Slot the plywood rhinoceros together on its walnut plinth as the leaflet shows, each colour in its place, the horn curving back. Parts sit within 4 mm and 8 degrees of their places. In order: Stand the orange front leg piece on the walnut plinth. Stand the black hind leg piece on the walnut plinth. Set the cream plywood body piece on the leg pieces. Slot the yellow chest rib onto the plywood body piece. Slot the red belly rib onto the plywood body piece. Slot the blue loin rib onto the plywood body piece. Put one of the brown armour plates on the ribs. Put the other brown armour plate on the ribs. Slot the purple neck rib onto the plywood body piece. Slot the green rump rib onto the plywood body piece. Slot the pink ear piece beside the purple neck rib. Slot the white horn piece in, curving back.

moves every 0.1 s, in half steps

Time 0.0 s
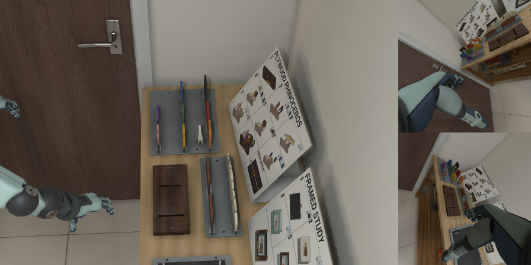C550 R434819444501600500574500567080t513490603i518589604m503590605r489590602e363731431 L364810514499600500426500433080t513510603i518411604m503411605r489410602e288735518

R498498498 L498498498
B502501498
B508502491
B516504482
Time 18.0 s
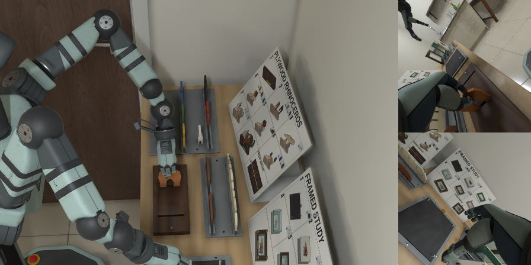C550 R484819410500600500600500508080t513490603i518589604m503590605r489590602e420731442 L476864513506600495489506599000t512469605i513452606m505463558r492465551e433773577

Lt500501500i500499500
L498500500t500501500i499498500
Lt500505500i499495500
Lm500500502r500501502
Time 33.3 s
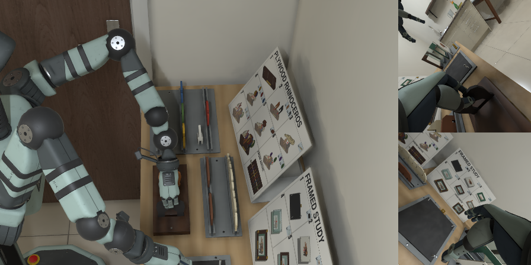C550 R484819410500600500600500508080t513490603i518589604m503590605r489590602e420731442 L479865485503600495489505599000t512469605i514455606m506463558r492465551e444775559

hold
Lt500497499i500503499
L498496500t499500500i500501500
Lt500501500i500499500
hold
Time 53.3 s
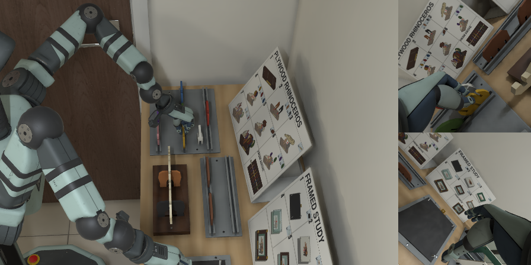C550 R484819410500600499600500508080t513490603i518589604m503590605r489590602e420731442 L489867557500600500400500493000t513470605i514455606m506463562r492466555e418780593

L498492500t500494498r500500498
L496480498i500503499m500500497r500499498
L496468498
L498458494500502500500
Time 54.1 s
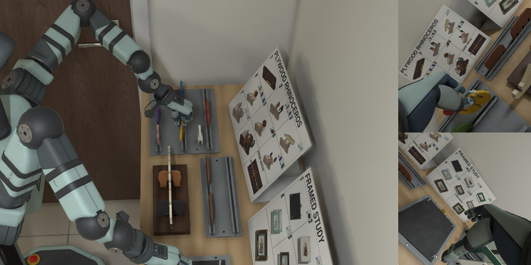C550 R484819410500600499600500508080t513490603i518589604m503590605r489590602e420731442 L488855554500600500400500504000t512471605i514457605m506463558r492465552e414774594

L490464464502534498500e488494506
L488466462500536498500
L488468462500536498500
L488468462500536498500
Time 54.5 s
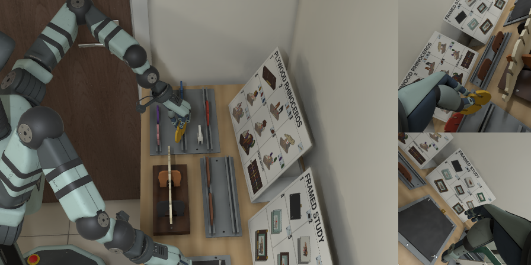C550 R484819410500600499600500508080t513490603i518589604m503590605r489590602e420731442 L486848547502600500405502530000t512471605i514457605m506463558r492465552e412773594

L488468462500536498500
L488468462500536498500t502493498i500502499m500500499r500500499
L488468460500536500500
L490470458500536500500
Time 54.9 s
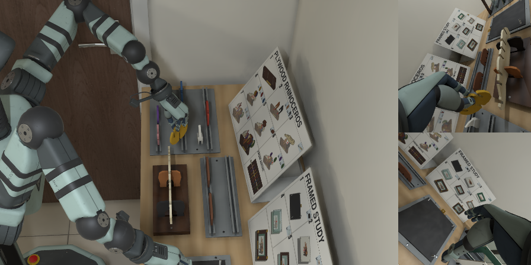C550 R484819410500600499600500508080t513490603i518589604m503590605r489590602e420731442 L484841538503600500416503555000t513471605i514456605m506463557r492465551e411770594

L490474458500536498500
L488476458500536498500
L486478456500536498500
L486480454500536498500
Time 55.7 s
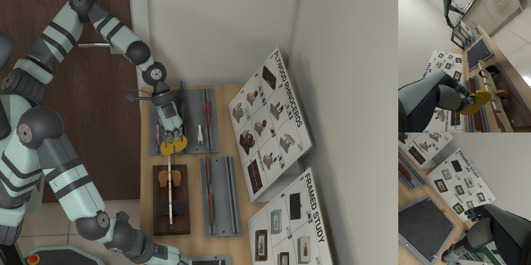C550 R484819410500600499600500508080t513490603i518589604m503590605r489590602e420731442 L480833520505600497456505590000t513471605i514456605m506463557r492465551e418766588

L486492452498536498500
L486496454500534500500
L488500456500532500500
L490506462498526498500
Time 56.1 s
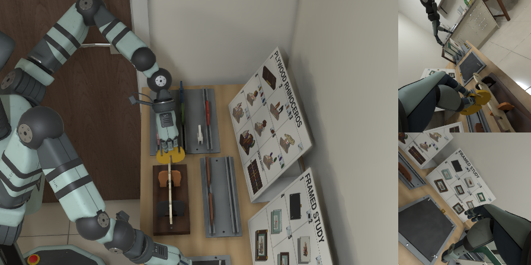C550 R484819410500600499600500508080t513490603i518589604m503590605r489590602e420731442 L478832510504600495481506598000t513471605i514456605m506463557r492465551e423764582

L492510474498520498500
L492512486500512500500
L496510494
L498506498
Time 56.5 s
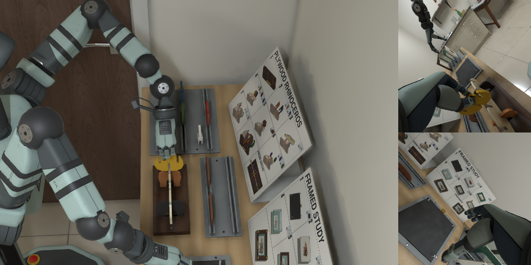C550 R484819410500600499600500508080t513490603i518589604m503590605r489590602e420731442 L477835506504600494491506599000t513471605i514456605m506463557r492465551e426765579

hold
hold
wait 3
L496500500
hold
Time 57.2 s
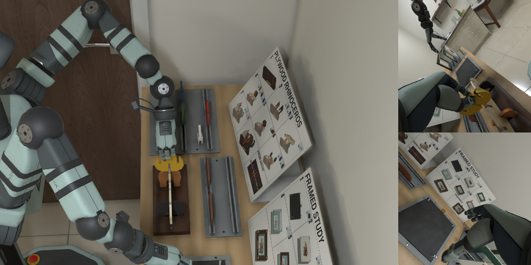C550 R484819410500600500600500508080t513490603i518589604m503590605r489590602e420731442 L477835506504600494490506599000t513471605i514456606m506463557r492465551e426765579

hold
L498498500
hold
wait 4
L500504498504498502500
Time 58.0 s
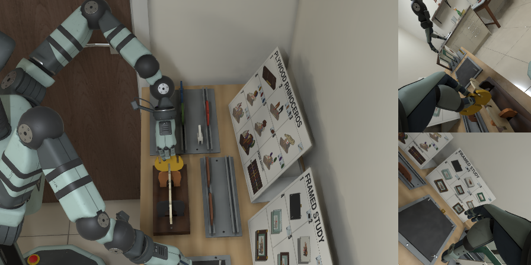C550 R484819410500600500600500508080t513490603i518589604m503590605r489590602e420731442 L477835506504600494490506599000t513471605i514456606m506463557r492465551e426765579

L500508496508496504500
L500508494
L500506496
L498514500
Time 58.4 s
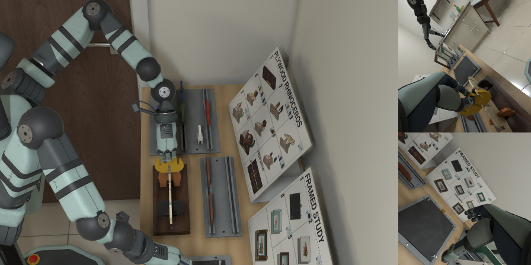C550 R485819410500600500600500508080t513490603i518589604m503590605r489590602e420731442 L477837506502600498488503599000t513471605i514456606m506463557r492465551e428764577

L496522502500500500500
L498532500
L498538498
L498542500
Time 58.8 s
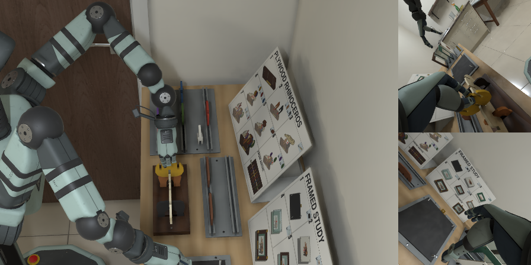C550 R484819410500600499600500508080t513490603i518589604m503590605r489590602e420731442 L477844506502600498488503599000t513470605i514456606m506463557r492465551e430767577

L498540500e514528500
L498536500
L498532500
L498524500
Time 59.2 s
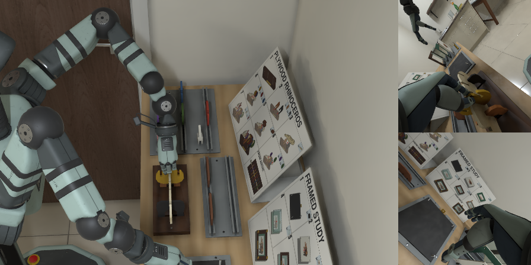C550 R484819410500600499600500508080t513490603i518589604m503590605r489590602e420731442 L477852506502600497489503599000t513470605i514456606m506463557r492465551e432772577

L498512500
L498504498
hold
hold
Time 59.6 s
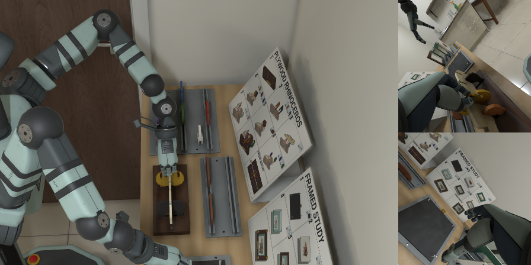C550 R484819410500600500600500508080t513490603i518589604m503590605r489590602e420731442 L477854506502600498488503599000t513470605i514456606m506463557r492465551e433773577

hold
hold
L498498500t500496499i500501499
Lt499500500i500499500
Lt500501500
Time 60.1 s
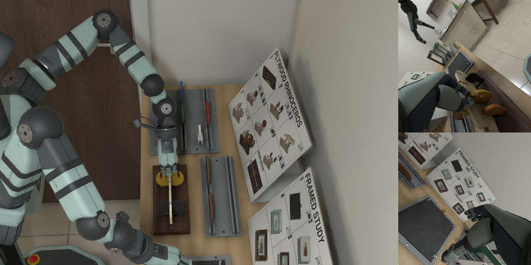C550 R484819410500600500600500508080t513490603i518589604m503590605r489590602e420731442 L477854506502600498488503599000t512471605i514456606m506463557r492465551e433773577

L498498500
Lt501500500i500498501
Lt500501500i499497501
Lt501504499i499492500
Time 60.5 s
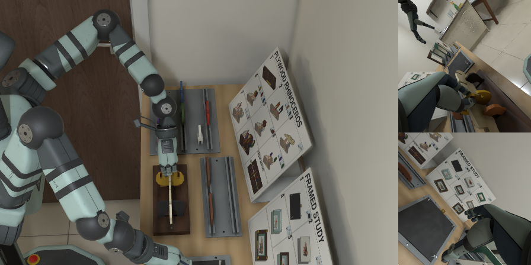C550 R484819410500600500600500508080t513490603i518589604m503590605r489590602e420731442 L477854506502600498488503599001t513473605i514454606m506463557r492465551e433773577

Lt500505499i499491499m500500503r500501502
Lt500503500i499493499m500500504r500501503
Lt500499500i500498500r500500504
L498494500t500501500i500498500
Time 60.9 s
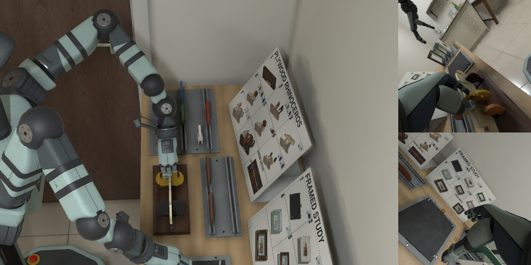C550 R484819410500600500600500508080t513490603i518589604m503590605r489590602e420731442 L477854506502600498488503599008t513476605i513447605m506463561r492466554e433773577

L498486500i500498500m499500502
L498474502500496500500t500501500r500500501
L500464506500490500500
L506464520500480500500
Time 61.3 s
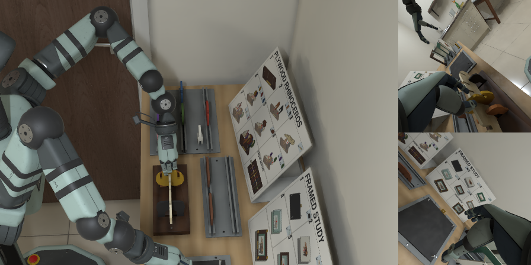C550 R485819410500600500600500508080t513490603i518589604m503590605r489590602e420731442 L477849506502600498485503599010t513477604i513445605m505463563r492466555e431770578

L512470536500472502500
L520484552500468502500
L526496564500464500500
L528504570500462500500
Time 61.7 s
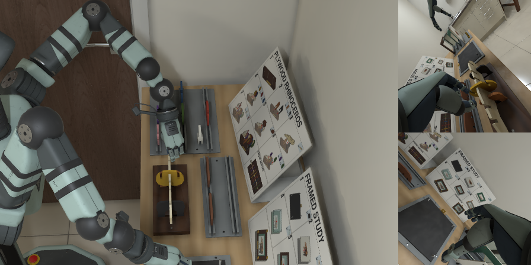C550 R484819410500600500600500508080t513490603i518589604m503590605r489590602e420731442 L482845517502600498463503593010t513477604i513445605m505463563r492466556e425769584

L528508570502460500500
L526510568502462500500e480518524
L526512570500462500500
L528512570500462502500
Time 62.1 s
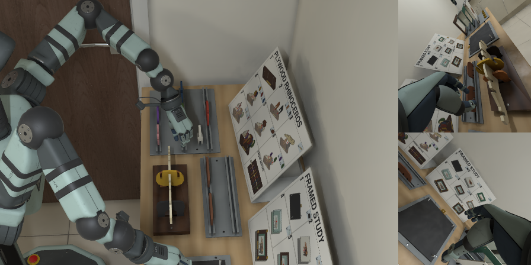C550 R484819410500600500600500508080t513490603i518589604m503590605r489590602e420731442 L488848532502600499438502578010t513477604i513445605m505463563r492466556e419773590

L528512570500462502500
L528512568502462500500
L528512568502462500500
L528510568500460500500
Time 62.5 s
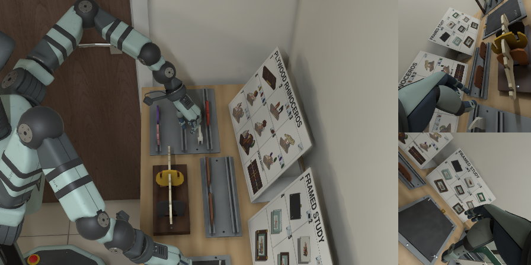C550 R484819410500600499600500508080t513490603i518589604m503590605r489590602e420731442 L494850547501600500418501558010t513477604i513445605m505463563r492466556e416775592

L526510570500460500500
L526512568500462500500
L528512568500462500500
L528512568500462500500
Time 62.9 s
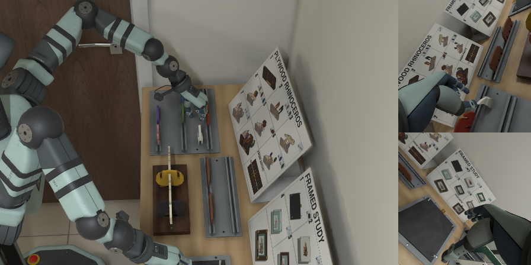C550 R484819410500600499600500508080t513490603i518589604m503590605r489590602e420731442 L500853563501600499405501531010t513477604i513445605m505463563r492466556e416777593

L528510568502462500500e512514496
L526512566502464500500
L524512564500464500500
L520512552500470500500
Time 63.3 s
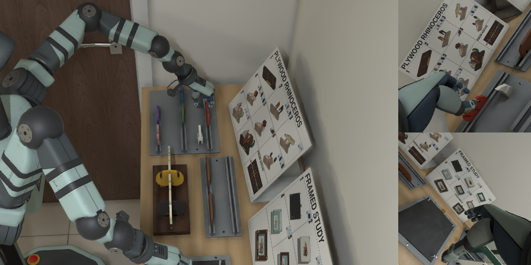C550 R484819410500600499600500508080t513490603i518589604m503590605r489590602e420731442 L506856578500600500400500504010t513477604i513445605m505463563r492466556e418779593

L516512538500478500500
L508510520500488500500
L502506508500494500500
hold
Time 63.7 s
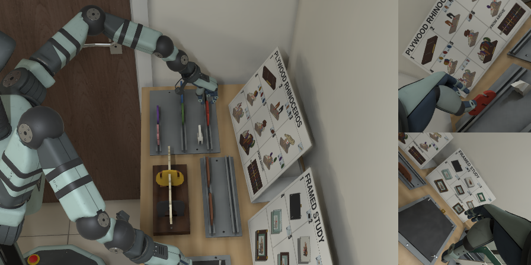C550 R484819410500600499600500508080t513490603i518589604m503590605r489590602e420731442 L508859584500600499400500493010t513477604i513445605m505463563r492466556e420781591

L498500498
hold
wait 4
L498496496
hold
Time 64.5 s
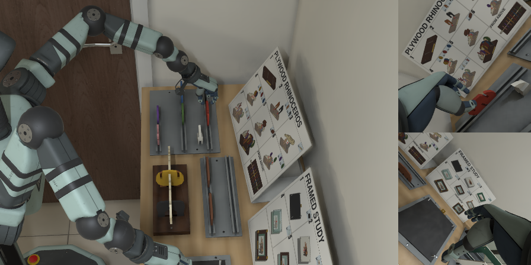C550 R484819410500600499600500508080t513490603i518589604m503590605r489590602e420731442 L508859583500600499400500493010t513477604i513445605m505463563r492466556e420781591

hold
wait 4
L498500498
L498506498
L498512498
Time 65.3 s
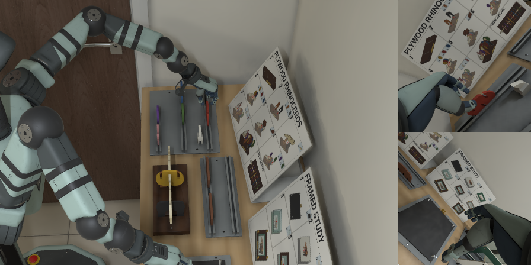C550 R484819410500600499600500508080t513490603i518589604m503590605r489590602e420731442 L509860583500600499400500493010t513477604i513445605m505463563r492466556e421781591

L500518496
L500524496
L498526498
L498520500
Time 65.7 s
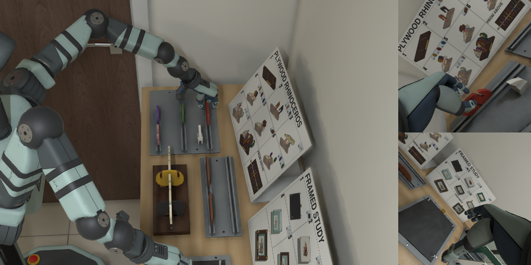C550 R484819410500600499600500508080t513490603i518589604m503590605r489590602e420731442 L509866583500600499400500493010t513477604i513445605m505463563r492466556e422783591

L498512500
L498504498
hold
L498498498502500500500
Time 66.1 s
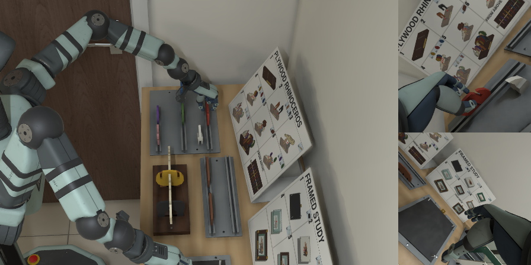C550 R484819410500600499600500508080t513490603i518589604m503590605r489590602e420731442 L509867583500600500400500493010t513477604i513445605m505463563r492466556e423784591

L498498498
hold
Lt500498500i500502500
Lt500495500i500505500
Li500505500
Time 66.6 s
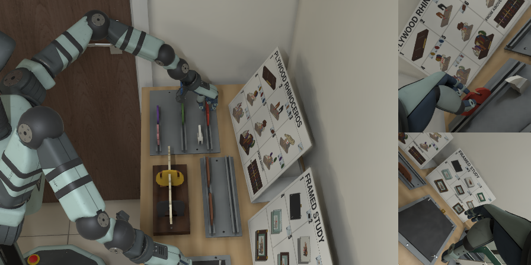C550 R484819410500600499600500508080t513490603i518589604m503590605r489590602e420731442 L509867583500600500400500493005t513474604i513448606m505463563r492466556e423784590

Lt500495500i501506500
Lt500496500i501506500
Lt500496500i501506500
Lt499496500i500506499
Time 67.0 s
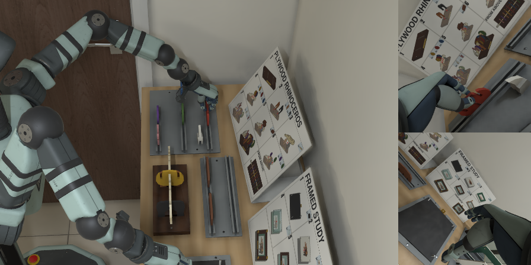C550 R484819410500600499600500508080t513490603i518589604m503590605r489590602e420731442 L509867583500600500400500493000t513470605i514454606m505463563r492466556e423784590

Lt500498499i500503499
Lt500496498i500505498m500500498r500500498
Li501504498m501500497
Lt501494498i501506498r500500497
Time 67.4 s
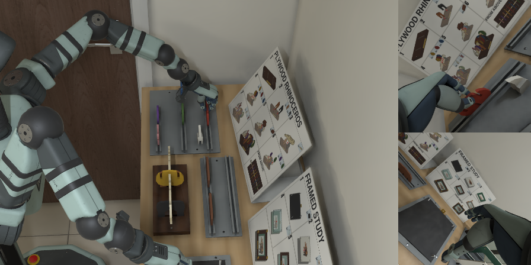C550 R484819410500600499600500508080t513490603i518589604m503590605r489590602e420731442 L509867583500600500400500493000t513470604i514455605m505463560r492466554e423784590

L498492498m500500497
L496484498
L496472498
L498462496t500495499m500500499r500499499
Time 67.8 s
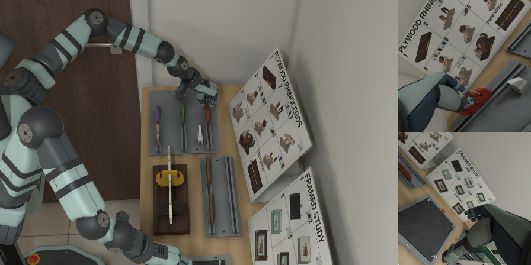C550 R484819410500600499600500508080t513490603i518589604m503590605r489590602e420731442 L509863583500600500400500493000t513470604i514455606m505463558r492466552e422783591

L496454490500506500500
L490448480500512498500
L484446468500520498500e482480508
L482446456500528500500e484482506
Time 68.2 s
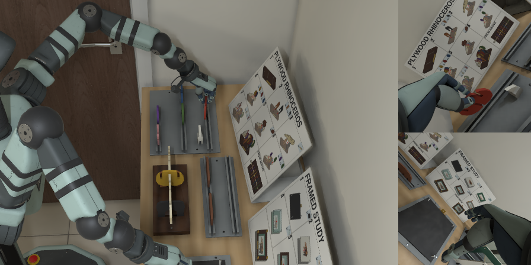C550 R484819410500600499600500508080t513490603i518589604m503590605r489590602e420731442 L507852578501600500400501504000t513470604i514455606m505463558r492465551e418778592

L478450446500532500500
L476454438500534498500
L474464434502536500500
L472470430500536500500
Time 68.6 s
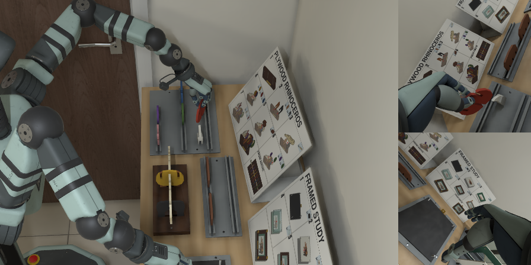C550 R484819410500600499600500508080t513490603i518589604m503590605r489590602e420731442 L502844565501600501405501530000t513470604i514455606m505463557r492465551e415774593

L470476428500536498500
L470478426500536498500
L470480428500536500500
L470480426500536500500
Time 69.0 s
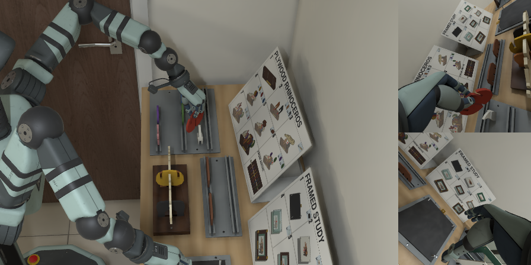C550 R484819410500600499600500508080t513490603i518589604m503590605r489590602e420731442 L496840550502600500416502554000t513470604i514455606m505463557r492465551e414771592

L470480424500536498500e510492490
L470480424500536498500e512494490
L470482426500536498500
L470480426498536500500
